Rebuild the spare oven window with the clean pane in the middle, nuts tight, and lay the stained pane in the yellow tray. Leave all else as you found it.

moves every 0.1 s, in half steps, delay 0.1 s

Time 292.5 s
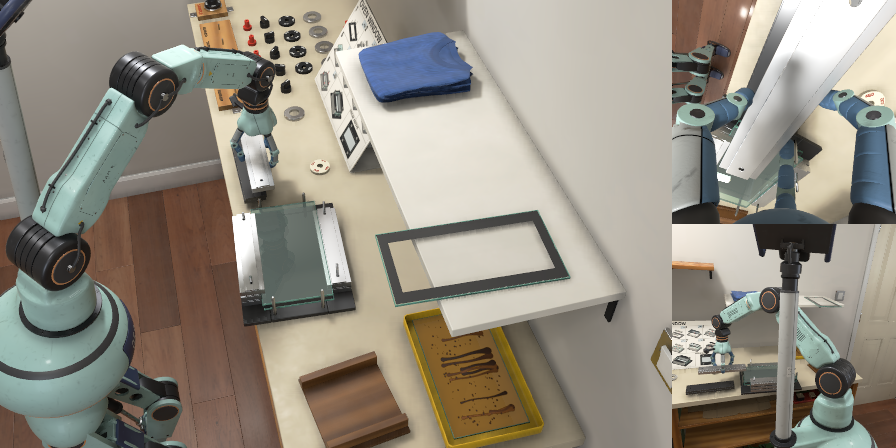C547 R445840627494600499597506522071t500459649i537525648m464525648e403736566

R556498405500502500500
R556500403500502500500
R555500401498504500500
R556500403
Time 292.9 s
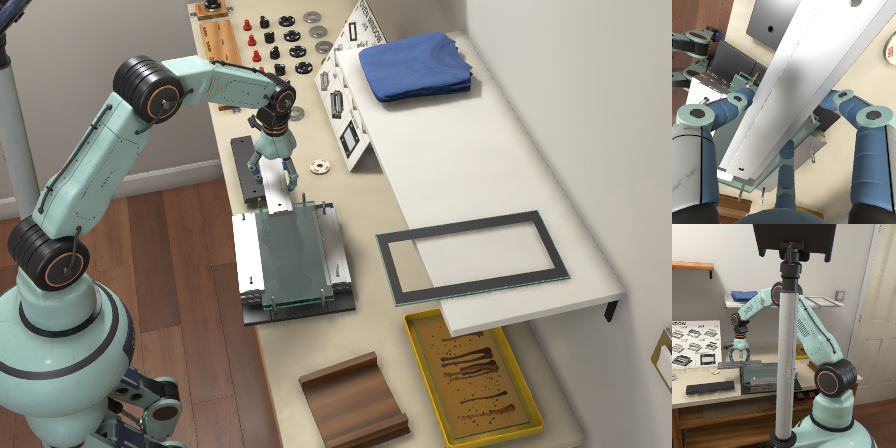C547 R457840606494600500598506520071t500459649i537526648m464525648e408731555

R552498406498502500500
R549498415500502500500
R540498430500502498500
R527500452498502499500
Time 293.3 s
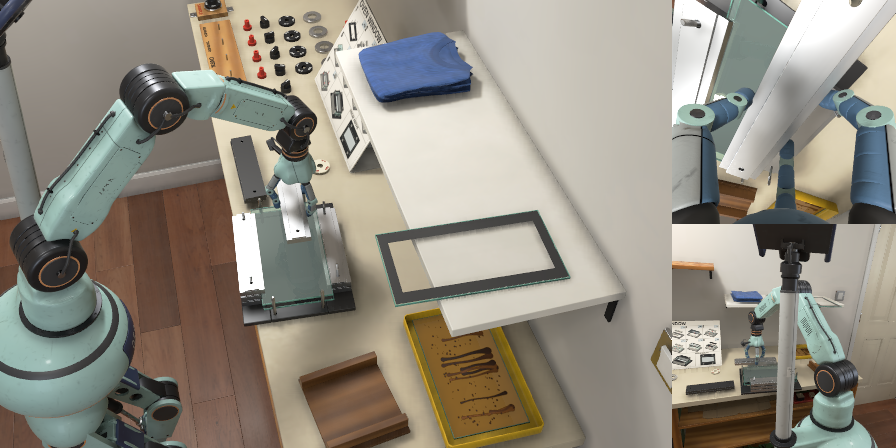C547 R467840587493600499598507518071t500459649i536526648m464525648e412729545

R516500473
R507500488
hold
hold
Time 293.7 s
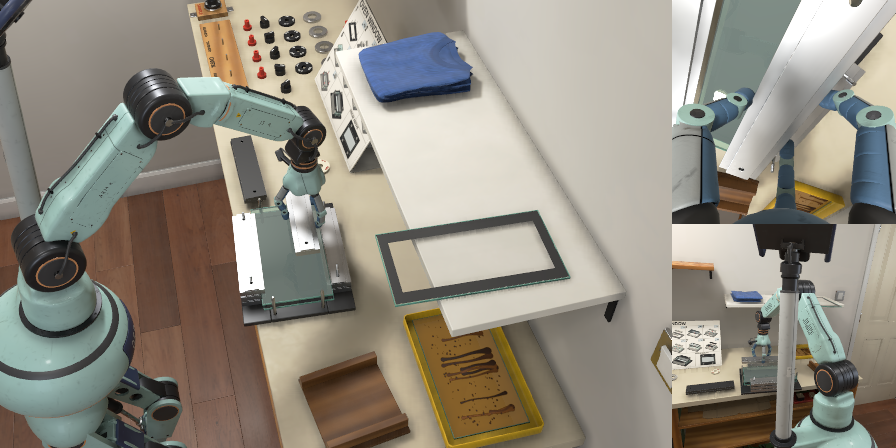C547 R473840578494600499598506517071t500459649i536526648m464525648e414729542

hold
R520502491
R543504481
R558506475500502500500
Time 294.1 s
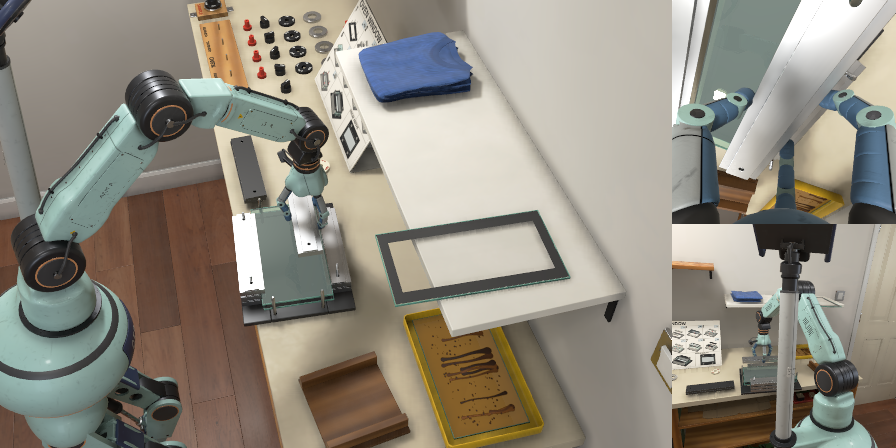C547 R474840577494600499598506517071t500459649i536526648m464525648e415730542

R560506474
R550508479
R537512484
R522516490
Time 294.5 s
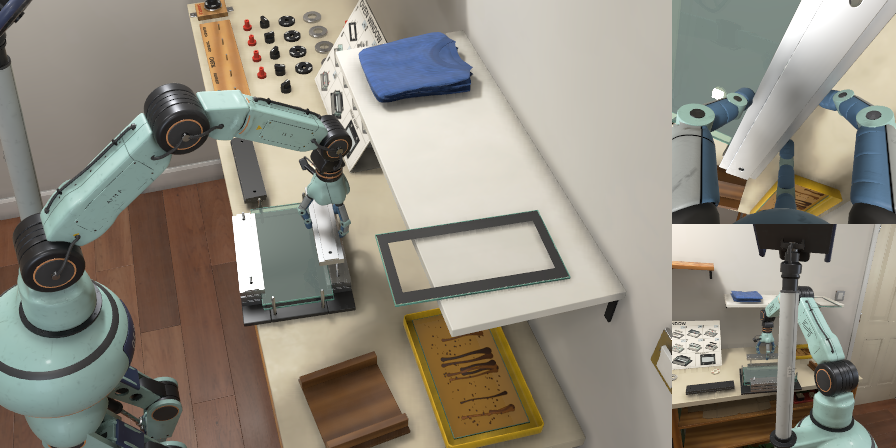C547 R487842572494600499598507516071t500459649i536526648m464525648e421737540

R511516495
R504514499
R500514500
R500512500
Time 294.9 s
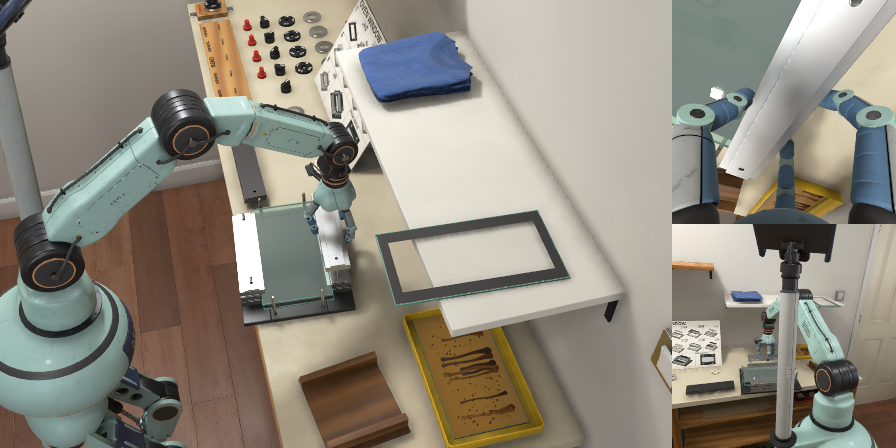C547 R490846571494600499599506516071t500459649i536526648m464525648e424740540

R500508500
hold
hold
hold
R500504500
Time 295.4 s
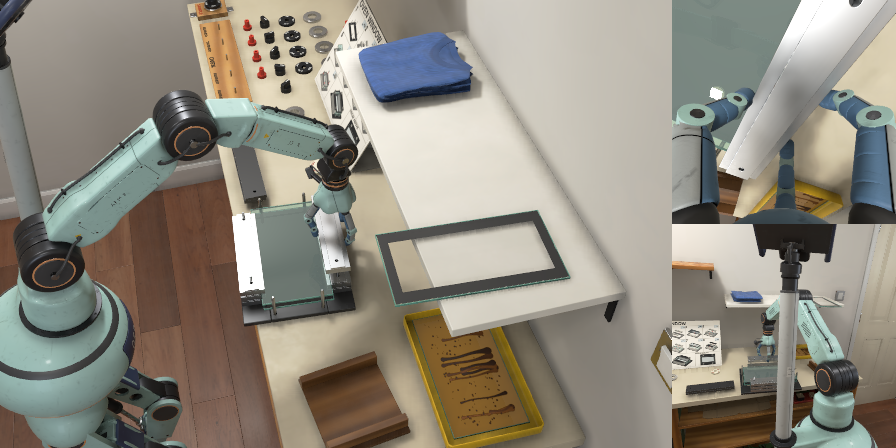C547 R490847571494600499599506516071t500459649i536526648m464525648e425741541

R500510500
R500510498
R501506496
R504504499
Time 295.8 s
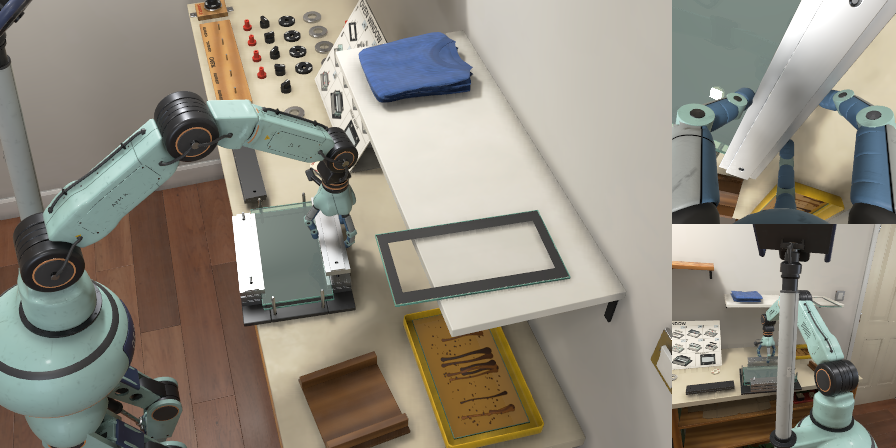C547 R490849570494600499599506516071t500459649i537526648m464525648e425742541

R505502503
R500502506
R496500507
R492500502
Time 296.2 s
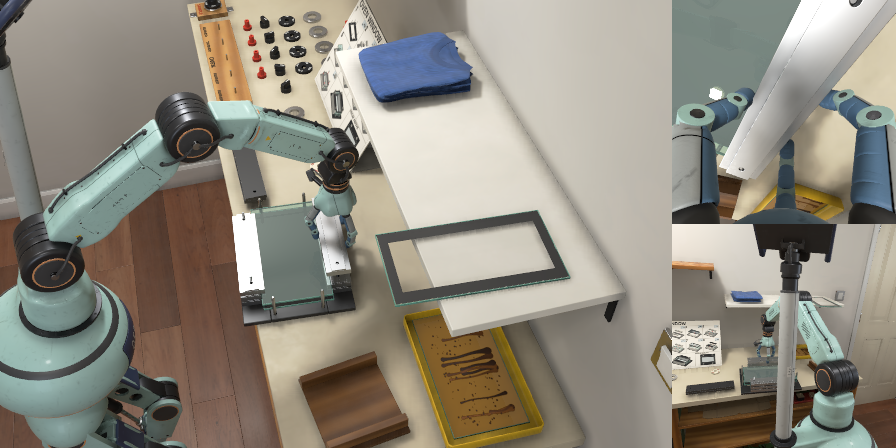C547 R490850571494600499599506516071t500459649i536526648m463526648e426742541

R493502496
R499502494
R504502493
R506502499
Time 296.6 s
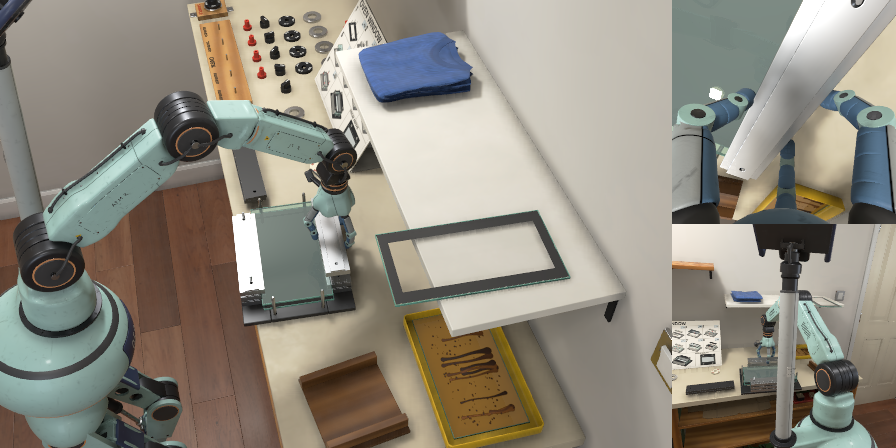C547 R489850570494600499599506516071t500460649i537526648m464526648e425742541

R507502504
R501504504
R498504500
hold
